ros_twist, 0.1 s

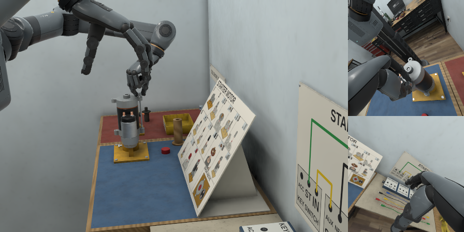R 501 -219 1285, 0 0 -100, 100 0 0, 96, tips 17 -13 122, 29 106 123, 6 107 125, -18 107 121. L 444 431 1063, 2 -1 -100, 84 54 1, 0, tips 16 -35 123, 24 -58 124, 6 -44 64, -13 -42 57. Base. Camera 675 -1080 1461, -7 95 -31, 100 6 -5

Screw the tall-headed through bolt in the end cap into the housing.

right_twist: {linear: {x: 0.000, y: 0.000, z: 0.000}, angular: {x: 0.00, y: 0.00, z: 0.00}}
right_gripper: {position: 0.096}
right_thumb: {thumb_x: 0.000, thumb_y: 0.000, thumb_z: 0.000}
right_index: {index_x: 0.000, index_y: 0.000, index_z: 0.000}
right_middle: {middle_x: 0.000, middle_y: 0.000, middle_z: 0.000}
right_ring: {ring_x: 0.000, ring_y: 0.000, ring_z: 0.000}
left_twist: {linear: {x: 0.000, y: 0.000, z: 0.000}, angular: {x: -0.03, y: 0.02, z: 0.07}}
left_gripper: {position: 0.000}
left_thumb: {thumb_x: -0.016, thumb_y: 0.070, thumb_z: 0.030}
left_index: {index_x: 0.004, index_y: -0.070, index_z: 0.031}
left_middle: {middle_x: 0.000, middle_y: 0.000, middle_z: 0.000}
left_ring: {ring_x: 0.000, ring_y: 0.000, ring_z: 0.000}
cmd_vel: {linear: {x: 0.000, y: 0.000}, angular: {z: 0.00}}
